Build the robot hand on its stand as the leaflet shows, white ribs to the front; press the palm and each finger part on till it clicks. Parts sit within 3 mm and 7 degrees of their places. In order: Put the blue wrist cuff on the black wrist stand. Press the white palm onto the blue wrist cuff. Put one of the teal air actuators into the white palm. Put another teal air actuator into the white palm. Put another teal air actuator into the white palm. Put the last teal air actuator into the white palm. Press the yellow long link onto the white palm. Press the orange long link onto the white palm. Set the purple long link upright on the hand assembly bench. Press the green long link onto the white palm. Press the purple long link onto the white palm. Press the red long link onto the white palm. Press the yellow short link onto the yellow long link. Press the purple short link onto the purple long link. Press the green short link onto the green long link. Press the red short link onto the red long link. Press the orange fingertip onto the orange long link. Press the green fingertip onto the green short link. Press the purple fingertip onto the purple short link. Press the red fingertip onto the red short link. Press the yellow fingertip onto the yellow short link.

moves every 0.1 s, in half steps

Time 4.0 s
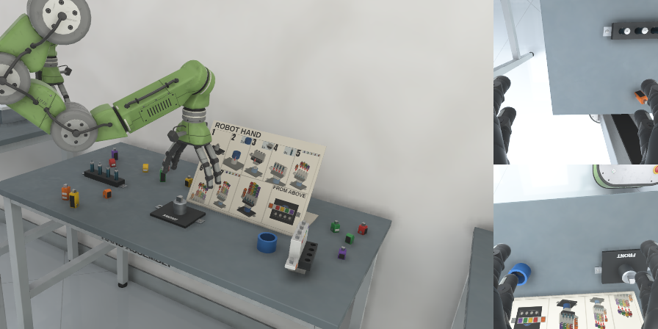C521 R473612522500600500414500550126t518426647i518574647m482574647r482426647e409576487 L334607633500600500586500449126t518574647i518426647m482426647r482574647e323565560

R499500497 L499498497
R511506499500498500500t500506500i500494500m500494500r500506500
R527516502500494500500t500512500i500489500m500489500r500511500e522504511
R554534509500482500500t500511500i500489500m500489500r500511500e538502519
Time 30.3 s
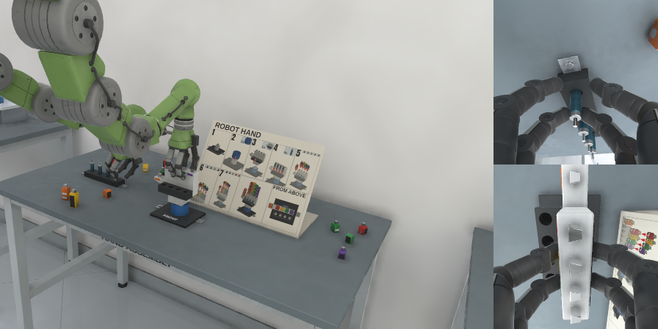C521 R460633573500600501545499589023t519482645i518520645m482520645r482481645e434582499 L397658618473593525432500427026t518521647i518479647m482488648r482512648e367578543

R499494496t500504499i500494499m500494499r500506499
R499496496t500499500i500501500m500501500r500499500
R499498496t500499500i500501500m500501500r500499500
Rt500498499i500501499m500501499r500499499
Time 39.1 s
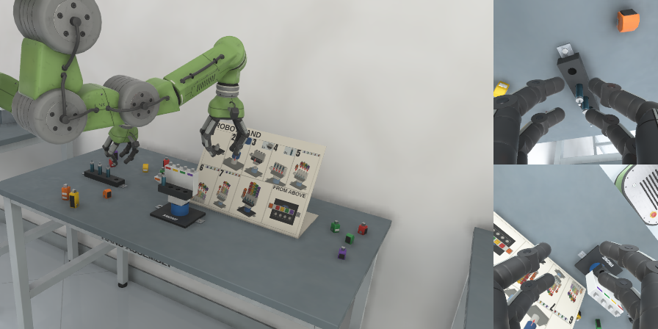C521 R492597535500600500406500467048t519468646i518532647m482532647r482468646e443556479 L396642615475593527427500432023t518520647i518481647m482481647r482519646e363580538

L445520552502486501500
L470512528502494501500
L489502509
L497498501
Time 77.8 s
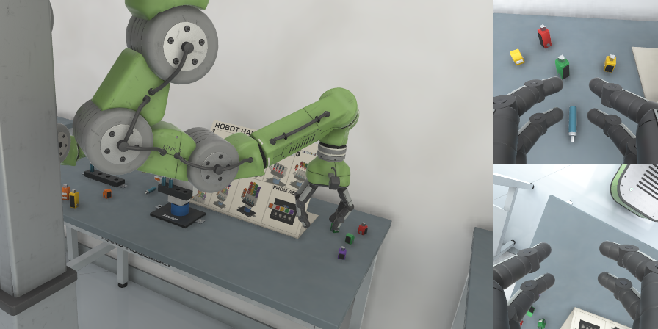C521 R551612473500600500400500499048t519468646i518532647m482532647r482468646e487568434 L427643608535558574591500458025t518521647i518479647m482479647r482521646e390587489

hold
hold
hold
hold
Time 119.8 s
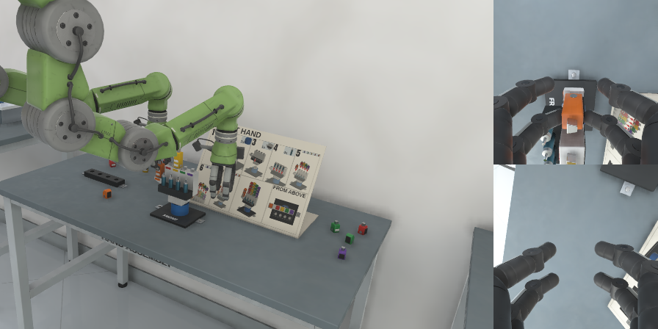C521 R493628534500600500513500599038t519473646i518527647m482527646r482473647e443580478 L437633585500600498547501588042t518529647i518471647m482483644r482515644e378572537

L495488496
hold
L497490497
hold
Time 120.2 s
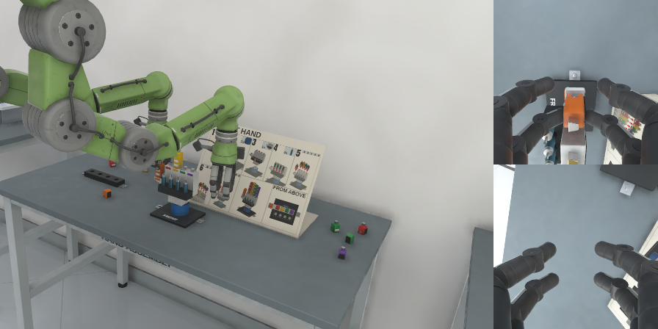C521 R493628534500600500513500599038t519473646i518527647m482527646r482473647e443580477 L437632585499600499547501588042t518529647i518471647m482483645r482517645e377572536

hold
L498494499m500514494r500485494
L498496499m500505498r500495498
Lm500500499r500501500
L496498499t500502500i500498500m500500499
Lt500503500i500497500m500499500r500502500
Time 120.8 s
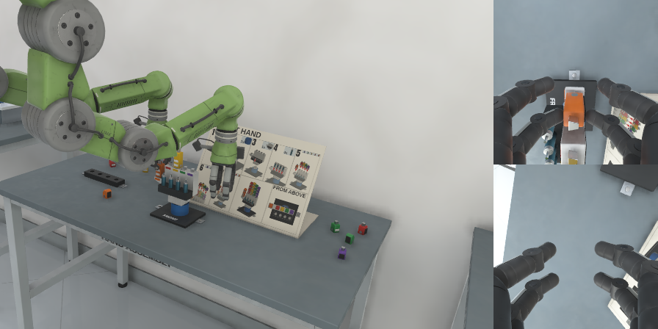C521 R493628534500600500513500599038t519473646i518527647m482527646r482473647e443580477 L437632585499600499547501588043t518530647i518470647m482481645r482519645e377572536

L496498499t500502500i500498500
L498482499t500499500i500501500
L496464499500498500500i500502500
L482456503500488500500
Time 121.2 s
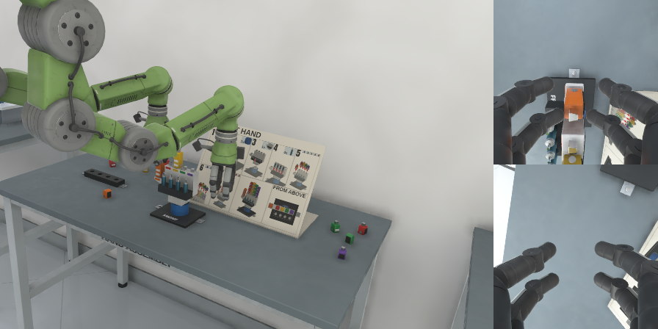C521 R493628534500600500513500599038t519473646i518527647m482527646r482473647e443580477 L437627585499600499546501589044t518530647i518470647m482480646r482520645e377571537

L465460510500476500500m500497500r500503500
L443476519500454500500m500493501r500508501
L426494526500436500500m500492501r500508501
L419508528497420501500
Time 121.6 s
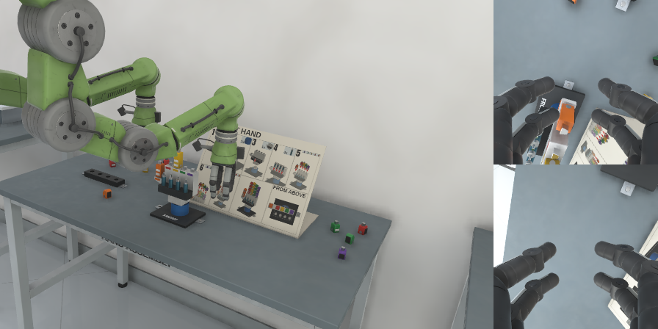C521 R493628534500600500513500599038t519473646i518527647m482527646r482473647e443580477 L425624589500600499511501599043t518530647i518471647m482474646r482526646e371571536

L423510530498412499500
L426514528500408500500m500498500r500502500
L428516527499408502500
L429518525499408502500
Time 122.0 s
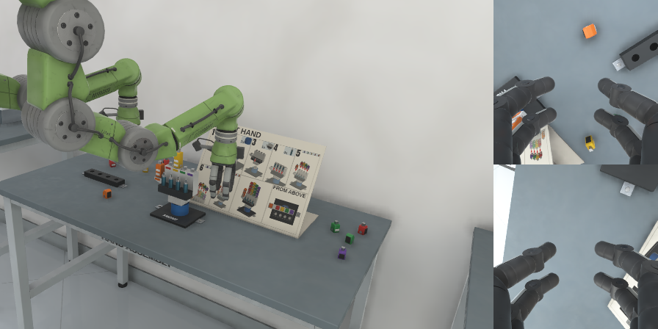C521 R493628534500600500513500599038t519473646i518527647m482527646r482473647e443580477 L410627595501600499448501586043t518530647i518471647m482471646r482529646e363572536

L426518526499408502500
Re501498503 L426518526500406500500e468512500
L428518527502406501500
L429518525502408501500
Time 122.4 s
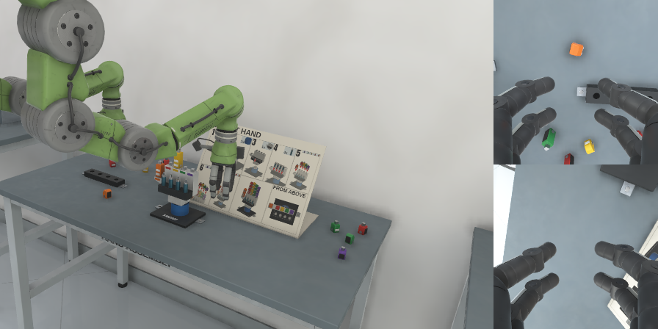C521 R493628534500600500513500599038t519473646i518527647m482527646r482473647e443580477 L396631601501600500406501535043t518530647i518471647m482471647r482529646e356574535

L426518526499408502500
L427518525500408500500
L428516527500408500500
L429518525500408500500
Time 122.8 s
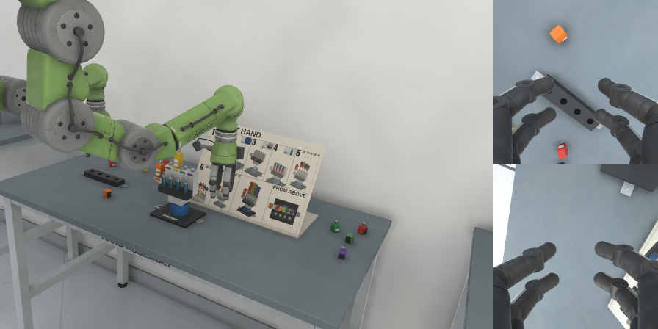C521 R493628534500600500513500599038t519473646i518527647m482527646r482473647e443580477 L381635607501600500404501471043t518530647i518471647m482471647r482529646e350574536

L428516527502408501500
L429518525501406503500
L429518525499406502500
L429518525500408500500
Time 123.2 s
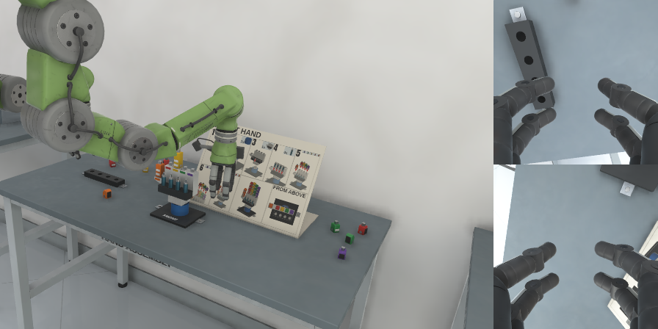C521 R493628534500600500513500599038t519473646i518527647m482527646r482473647e443580477 L366639613500600500443500418043t518530647i518471647m482471647r482529646e345573538

L428516527502408501500
L429518525502408501500
L429518525500408500500
L429516525500408500500
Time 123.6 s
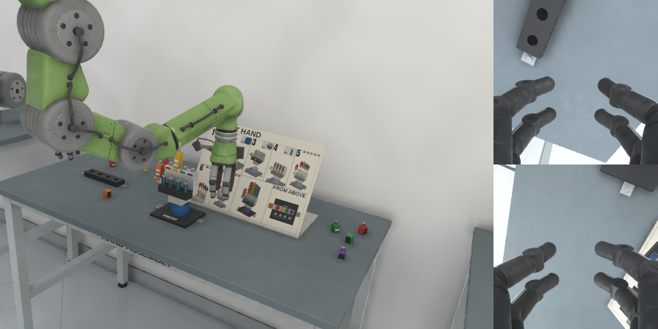C521 R493628534500600500513500599038t519473646i518527647m482527646r482473647e443580477 L352642618500600500505500400043t518530647i518471647m482471647r482529646e341571542

L430516528500408500500
L429518525502406501500
L428516527502408501500
L426516526502418501500
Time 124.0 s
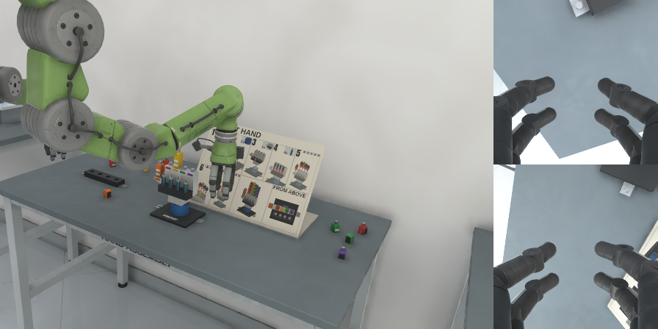C521 R493628534500600500513500599038t519473646i518527647m482527646r482473647e443580477 L337646624501600500565499424043t518530647i518471647m482471647r482529646e336569548

L426516528502432501500
L439514520500452500500
L458508514501472503500
L479504506501488503500
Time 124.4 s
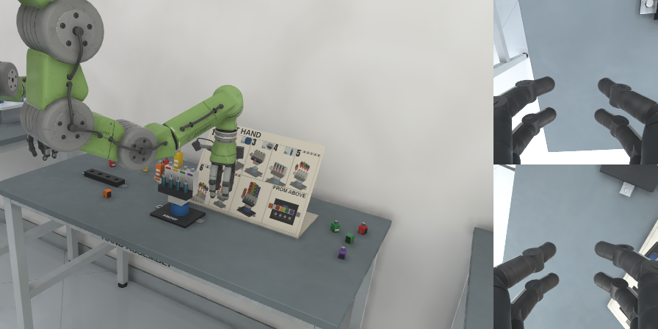C521 R493628534500600500513500599038t519473646i518527647m482527646r482473647e443580477 L326649629500600500585500448043t518530647i518471647m482471646r482529646e331567554

hold
hold
hold
hold
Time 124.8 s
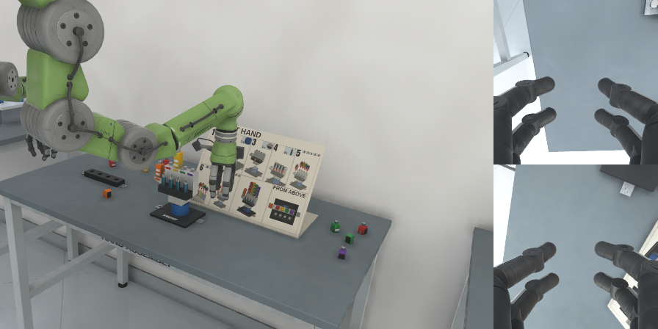C521 R493628534500600500513500599038t519473646i518527647m482527646r482473647e443580477 L326649629500600500585500448043t518530647i518471647m482471647r482529646e331567554

L501498498
B502502497
B509509487
B518520473
B528530460
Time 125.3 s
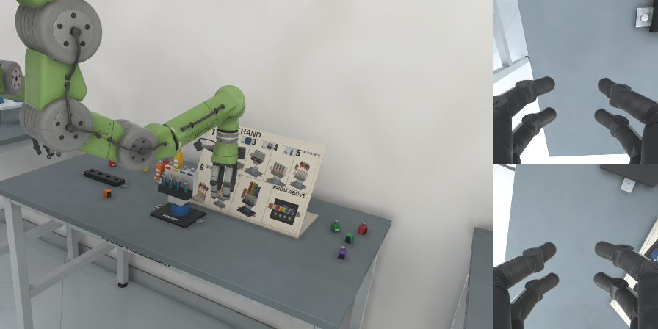C521 R495628533500600501516499599038t519473646i518527647m482527646r482473647e442580479 L331648634500600501583501445043t518530647i518471647m482471647r482529646e333567560

B536538450
B542543443
B544546439
B544546438
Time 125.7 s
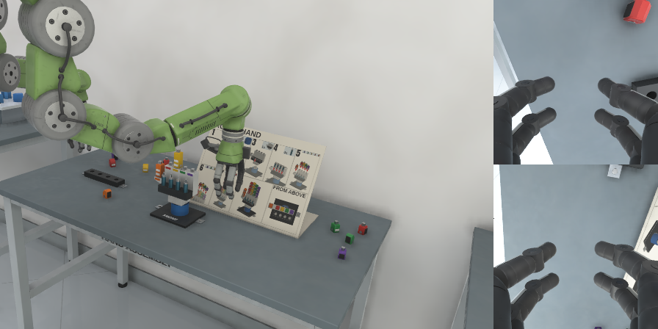C521 R498628537500600500531500595038t519473646i518527647m482527646r482473647e439580490 L352650661500600500574500433043t518530647i518471647m482471647r482529646e343567587

B542543442
B536537450
B528529460
B518520473
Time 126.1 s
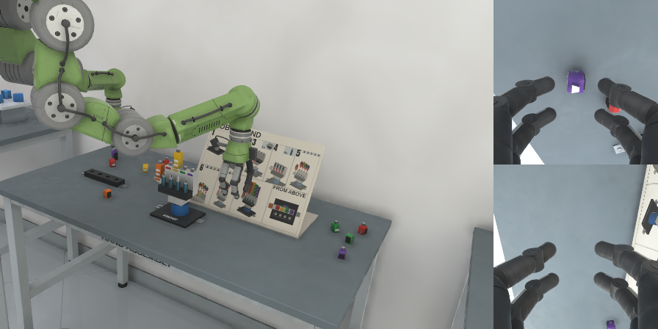C521 R503628538500600500545500589038t519473646i518527647m482527646r482473647e437580500 L377650683500600500563500422043t518530647i518471647m482471647r482529646e357567609

B509509487
hold
hold
hold
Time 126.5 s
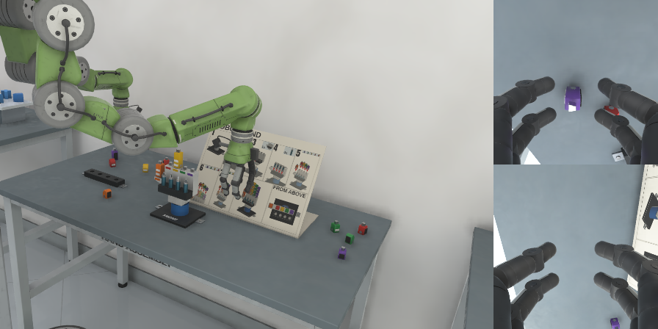C521 R504628537500600500547500588038t519473646i518527647m482527646r482473647e436580501 L381649684500600500561500421043t518530647i518471647m482471647r482529646e359567612

hold
hold
hold
hold
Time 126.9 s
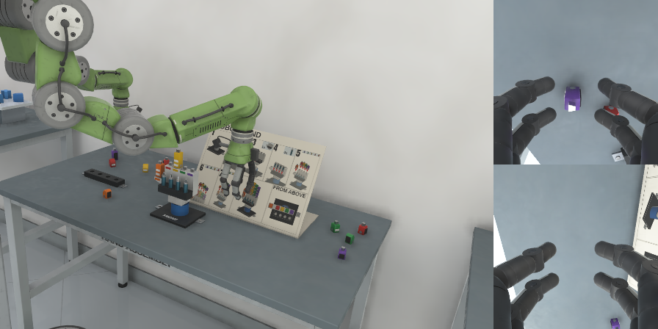C521 R504628537500600500547500588038t519473646i518527647m482527646r482473647e437580502 L381650685500600500561500421043t518530647i518471647m482471647r482529646e359567613

hold
hold
hold
L492514493e498514499
